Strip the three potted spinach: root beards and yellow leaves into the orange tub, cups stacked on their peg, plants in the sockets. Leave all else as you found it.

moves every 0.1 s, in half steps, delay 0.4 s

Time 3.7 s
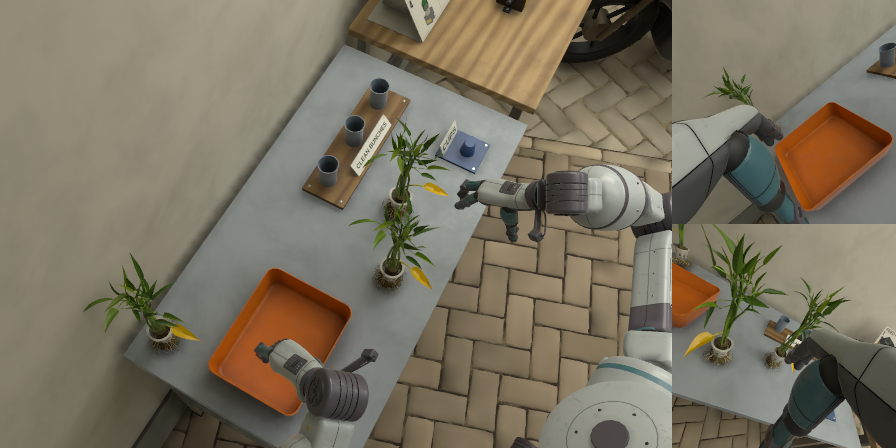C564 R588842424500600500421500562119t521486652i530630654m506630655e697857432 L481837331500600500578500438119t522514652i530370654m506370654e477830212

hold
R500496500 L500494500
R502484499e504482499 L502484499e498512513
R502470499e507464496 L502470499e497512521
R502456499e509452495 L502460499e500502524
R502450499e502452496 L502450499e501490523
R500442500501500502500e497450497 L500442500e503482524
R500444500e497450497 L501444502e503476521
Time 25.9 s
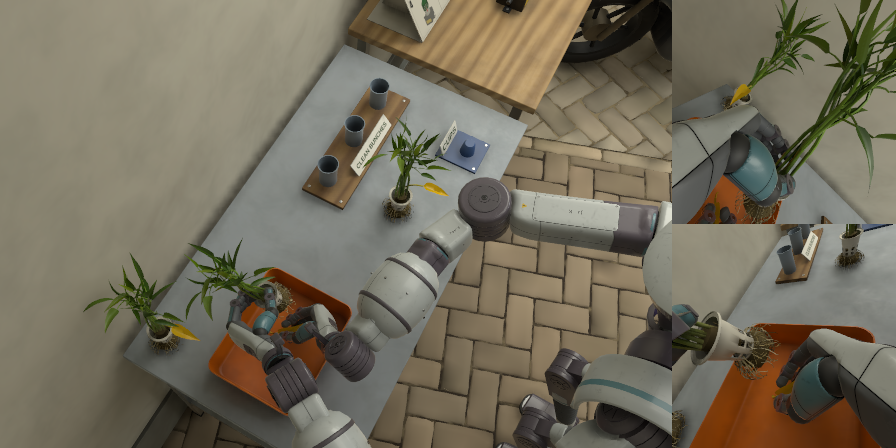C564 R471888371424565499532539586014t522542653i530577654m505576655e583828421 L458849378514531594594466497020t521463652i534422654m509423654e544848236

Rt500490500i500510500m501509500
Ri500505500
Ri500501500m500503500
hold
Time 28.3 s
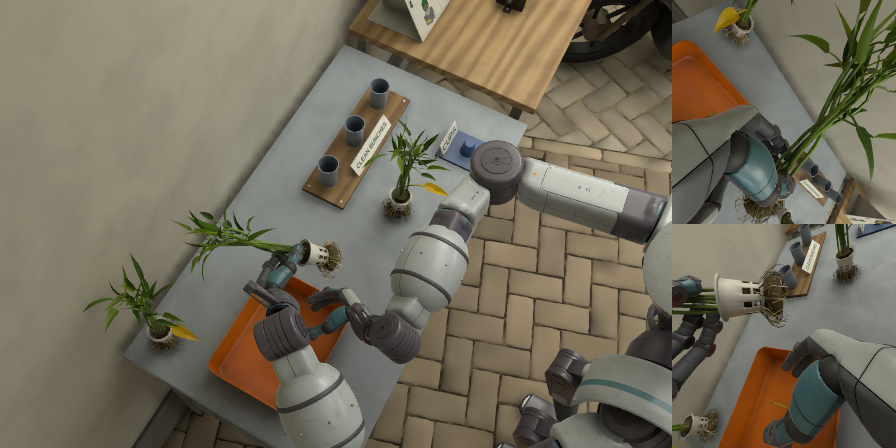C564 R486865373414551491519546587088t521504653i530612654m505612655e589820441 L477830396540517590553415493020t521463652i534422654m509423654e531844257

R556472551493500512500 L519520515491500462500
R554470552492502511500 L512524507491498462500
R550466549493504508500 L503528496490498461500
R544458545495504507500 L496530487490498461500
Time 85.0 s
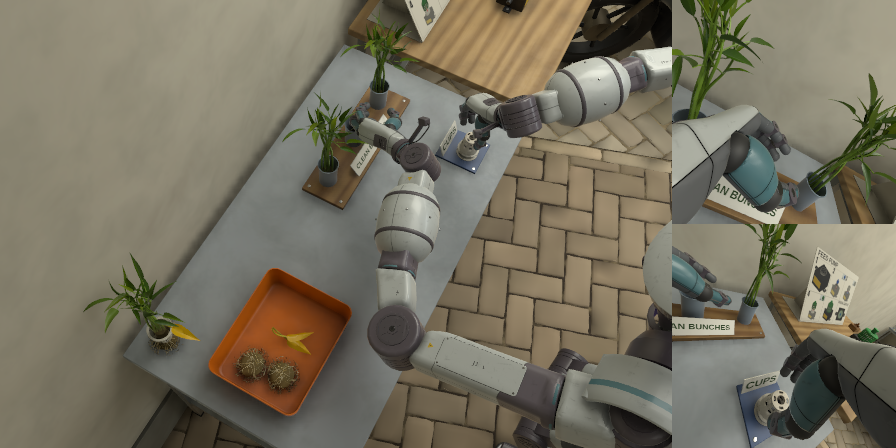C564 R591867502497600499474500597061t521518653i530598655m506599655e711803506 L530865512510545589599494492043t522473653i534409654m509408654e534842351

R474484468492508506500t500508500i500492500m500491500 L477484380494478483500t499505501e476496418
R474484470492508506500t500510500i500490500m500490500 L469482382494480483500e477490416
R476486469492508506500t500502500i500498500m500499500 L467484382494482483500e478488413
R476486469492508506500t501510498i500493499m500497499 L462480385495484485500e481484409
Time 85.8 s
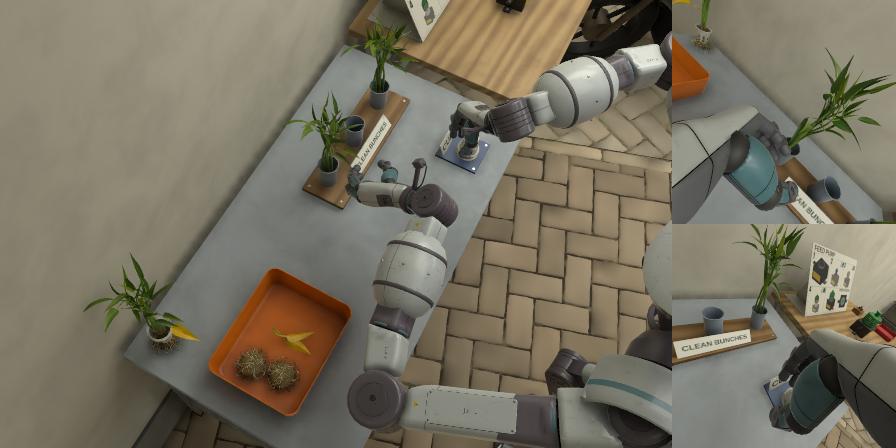C564 R580860489487599489485509598043t522526653i530589655m506590655e700801507 L522858462492551586592471526041t521473653i533411654m509410654e523843318

R476488469492508506500t500499500i500499500m500499500 L441484388495496489500e500468391
R477488471492508506500t500501500i500499500 L439486392497496488500e506468388
R480488472492508506500t500509498i500495499m500497499 L435484394497498488500e512466387
R479490470492508506500t500499500i500502500m499500500 L433486395497500490500e517466389
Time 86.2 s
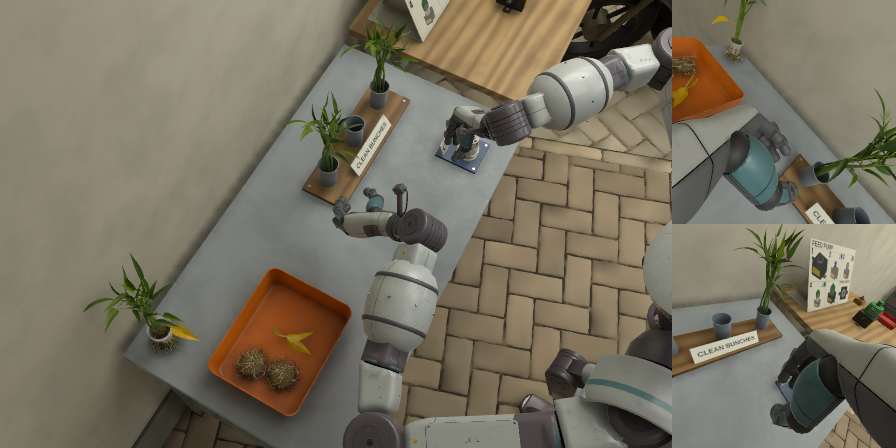C564 R575857483481597485490513599034t521531653i530584654m506585654e695801507 L512854439491554583587463533041t521473653i533411654m509410654e520839297

R477488471492508506500t500497501 L432488395496502491500e522464389
R478488473492508506500i500505501m500502501 L427490395497504493500e527464396
R478488473492508506500 L424490399499506494500e532466400
R479490470492508506500 L423492400500508496500e534468410
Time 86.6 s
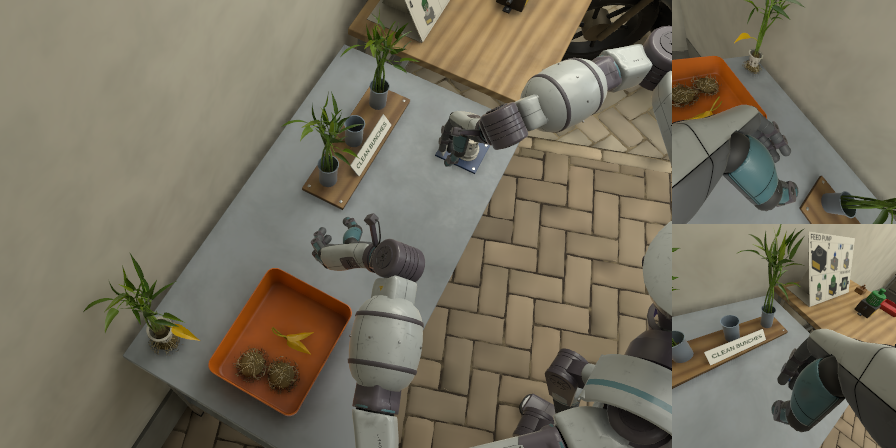C564 R570854476476595481495519598023t522538652i530579653m506583654e689801507 L500852417493557582583458536041t521473653i533411654m509410654e522833274

R479490470493508508500 L422494402498508496500e535468416
R477488471493508508500 L417494402499508498500e534468428
R477490471492508506500 L414498406499510498500e533474435
R476488469492508506500 L412502409500512500500e529478446
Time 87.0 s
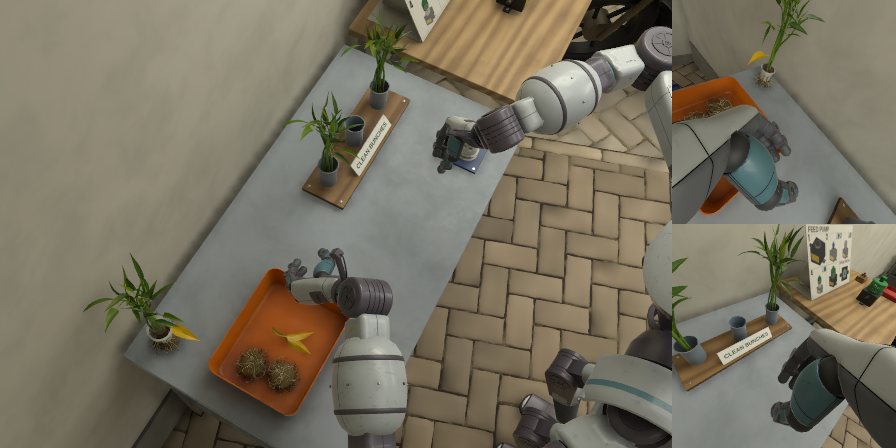C564 R565852470470593477500524597032t521532653i530584654m506584655e684801507 L485850396499558581582454534041t521473653i533411654m509410654e527826253

R476488469492508506500 L411504412501512502500
R476488469492508506500 L407506414503514505500
R475486467490508507500 L404510417503514507500
R474486466490508507500e471494494 L401514424504516509500
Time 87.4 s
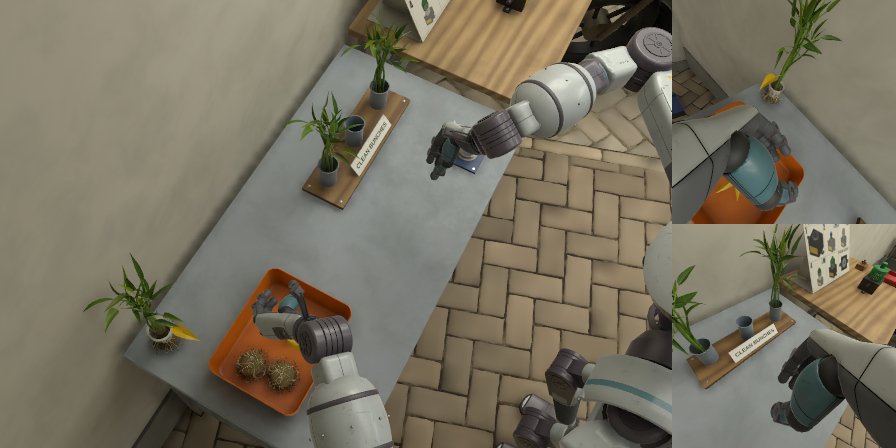C564 R560849463464589474505530595032t521532653i530584654m506584655e677801506 L466849374507559581584453527041t521473653i533411654m509410654e535819235

R473486467491510509500 L399520429505516511500
R471484463491510509500 L398526436505516515500
R470486461490510507500 L394532442507516519500e487522524
R469484459490510507500 L391540455509518522500e480532541
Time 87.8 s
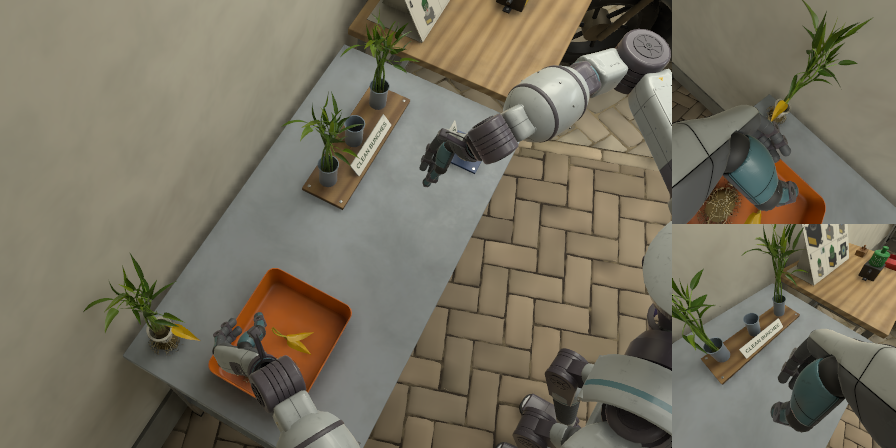C564 R555846457458586471508536593032t521532653i530584654m506584655e673801505 L449850360512557581588455519041t521473653i533411654m509410654e538818231

R468484458490510507500 L390546466510518526500
R467482454491508509500 L391554482512516530500
R465482455491508509500 L395560495513512531500
R468482458490508507500 L406560508513510531500
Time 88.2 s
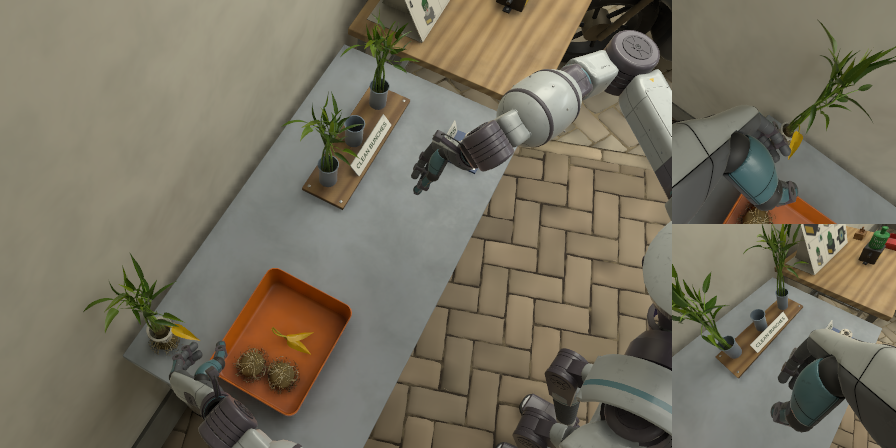C564 R549843449452582469513542590032t521532653i530584654m506584655e666801504 L428855347516555582593465505041t521473653i533411654m509410654e537821233

R471484463492508506500 L421556516512506530500
R481488474495506504500 L444542518510504524500
R487492482497502504500 L466528517506502517500
R496494491 L485512510
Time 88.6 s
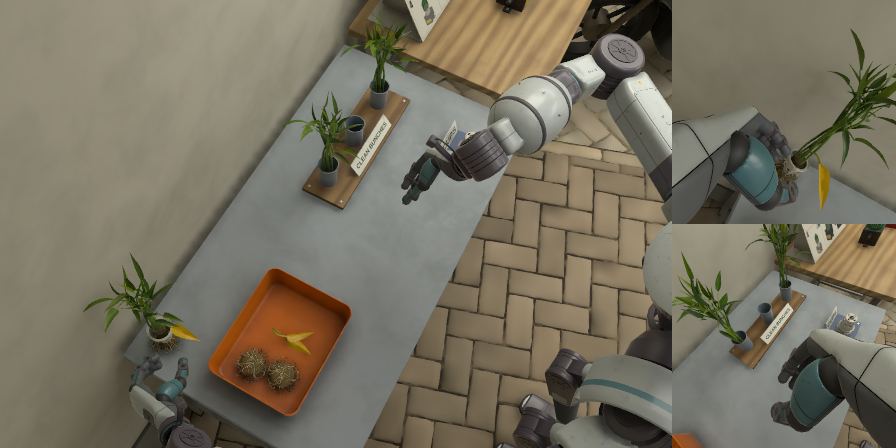C564 R541839439445576467516549585032t521532653i530584654m506584655e655801500 L403866343515550585599487490041t521473653i533411654m509410654e529836255

R500496496498500501500
L499498503
hold
hold
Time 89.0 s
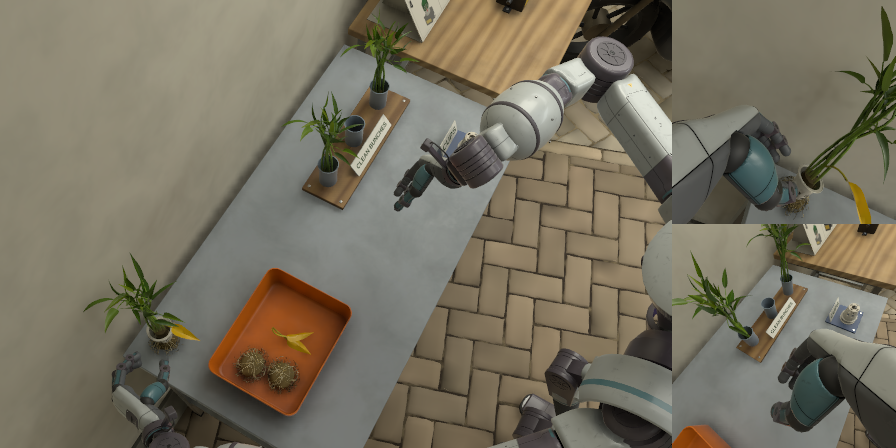C564 R537837435442574466518552584032t521532653i530584654m506584655e651801499 L395873345511547587599500488041t521473653i533411654m509410654e526842269

hold
hold
L502500517
L502500537
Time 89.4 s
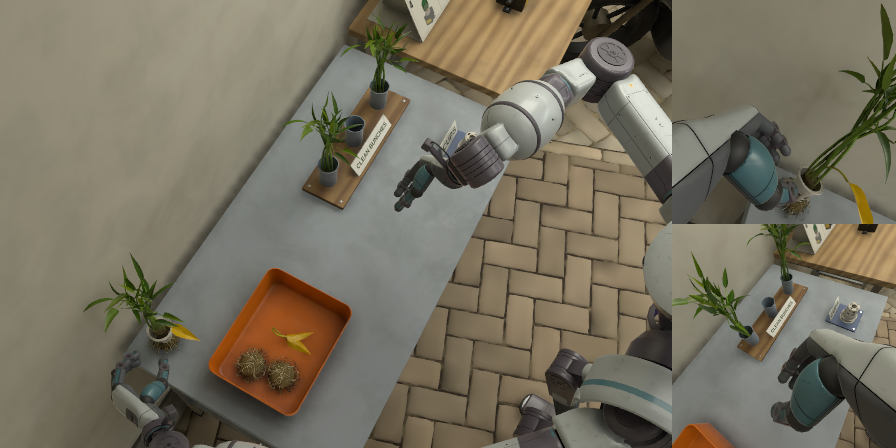C564 R538836435442574466518552583032t521532653i530584654m506584655e650801499 L394873345510547587599500488041t521473653i533411654m509410654e525842270

L502500559
L502500568
L504500567
L505500560t500498500e496498520
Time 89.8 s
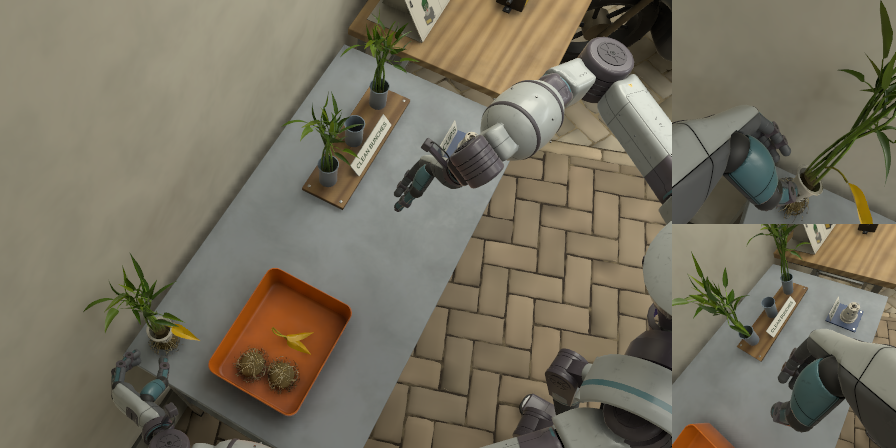C564 R538836434442574466518552583032t521532653i530584654m506584655e650801499 L394873347510548587599500488041t521473653i533411654m509410654e525842271

L505498547t500495500i500504500m500504500e497498512
Re500492500 L504498531t500495500e498500510
L502500517t500495500e501500506
R500500500 Lt500496500i500504500m500504500
